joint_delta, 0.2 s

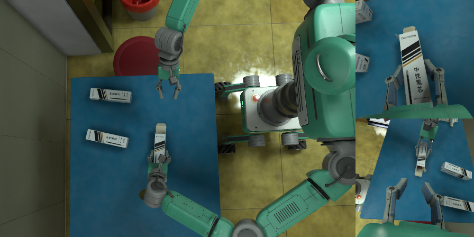R joints 101 26 75 92 122 42 -33, 552 5 180, 6 67 -74, 100 -10 0, 36. L joints 78 39 88 69 125 63 -79, 603 213 24, -6 -65 -76, -100 9 0, 42. Torso joints 236. Camera 535 235 1362, -1 -12 -99, -100 5 0

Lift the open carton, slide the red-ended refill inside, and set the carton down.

L499500500499501500499496
